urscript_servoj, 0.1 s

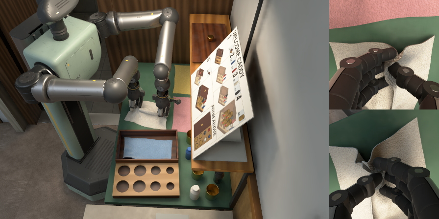R joints 98 -13 -107 106 -69 2 109, 314 124 847, -1 1 -100, -15 99 1, 0, tips 0 -11 143, 23 -5 143, 0 7 147, -23 -2 144. L joints 102 29 -118 110 -67 3 -91, 472 143 845, -1 1 -100, 16 -99 -2, 0, tips 0 15 143, 23 6 143, 0 -3 148, -23 5 143. Torso joints 703. Base. Camera 908 -696 2065, -28 55 -78, 89 45 0
servoj([1.7127, -0.2207, -1.8752, 1.8483, -1.1997, 0.0431, 1.9050]) # right
rq_move(255) # right
set_thumb([0.000, -0.011, 0.143]) # right
set_index([0.023, -0.005, 0.143]) # right
set_middle([0.000, 0.007, 0.147]) # right
set_ring([-0.023, -0.002, 0.144]) # right
servoj([1.7838, 0.5091, -2.0599, 1.9283, -1.1641, 0.0445, -1.5954]) # left
rq_move(255) # left
set_thumb([0.000, 0.015, 0.143]) # left
set_index([0.023, 0.006, 0.143]) # left
set_middle([0.000, -0.003, 0.148]) # left
set_ring([-0.023, 0.005, 0.143]) # left
set_torso([0.703])
set_base([0.000, 0.000, 0.0000])

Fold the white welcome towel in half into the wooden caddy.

servoj([1.7174, -0.2186, -1.8689, 1.8515, -1.2038, 0.0478, 1.9070]) # right
set_thumb([0.000, 0.001, 0.138]) # right
set_middle([0.000, -0.007, 0.142]) # right
set_ring([-0.023, -0.005, 0.143]) # right
servoj([1.7891, 0.5095, -2.0564, 1.9286, -1.1682, 0.0506, -1.5958]) # left
set_thumb([0.000, 0.003, 0.138]) # left
set_index([0.023, 0.007, 0.142]) # left
set_middle([0.000, 0.009, 0.142]) # left
set_ring([-0.023, 0.006, 0.142]) # left
set_base([0.000, 0.000, 0.0003])
